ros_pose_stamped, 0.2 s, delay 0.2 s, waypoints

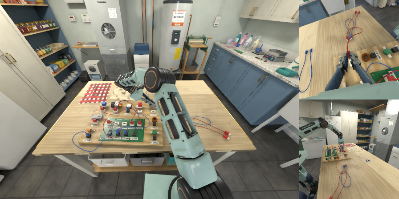R 545 153 134, 1 -74 -68, -100 -1 0, 11. Base. Camera 4 142 675, 73 5 -68, 6 -100 0
pose: {position: {x: 0.5453, y: 0.1529, z: 0.1344}, orientation: {x: 0.652, y: -0.643, z: 0.286, w: 0.282}}
gripper: {position: 0.0107}
base: {forward: 0.0000, left: 0.0000, turn_left: 0.000}

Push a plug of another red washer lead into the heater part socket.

pose: {position: {x: 0.5453, y: 0.1518, z: 0.1053}, orientation: {x: 0.655, y: -0.642, z: 0.286, w: 0.279}}
gripper: {position: 0.0000}
base: {forward: 0.0001, left: -0.0003, turn_left: 0.000}
